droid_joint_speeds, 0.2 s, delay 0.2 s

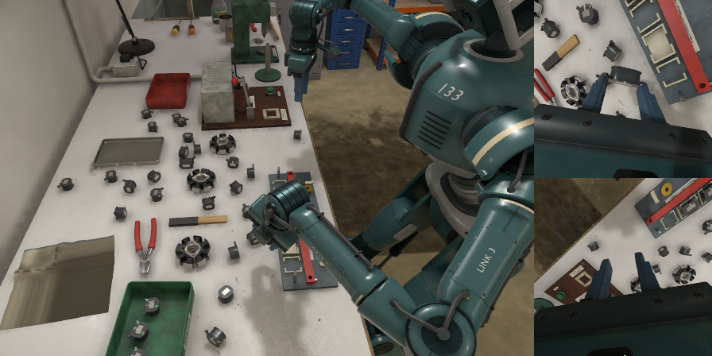R joints 116 68 -102 128 -75 94 -95, 338 -263 1036, 0 0 -100, 43 90 0, 35. L joints 59 44 -65 108 74 -74 102, 466 109 897, 17 -39 -91, -67 63 -39, 43. Torso joints 388. Base. Camera 504 659 1568, -6 -74 -67, -100 8 -1

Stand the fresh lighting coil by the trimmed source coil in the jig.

[0.00, 0.00, 0.00, 0.00, 0.00, 0.00, 0.00, 0.68, 0.04, -0.15, -0.46, 0.59, -1.29, -0.37, 0.04, 0.69, 0.000, 0.000, 0.000, 0.00]
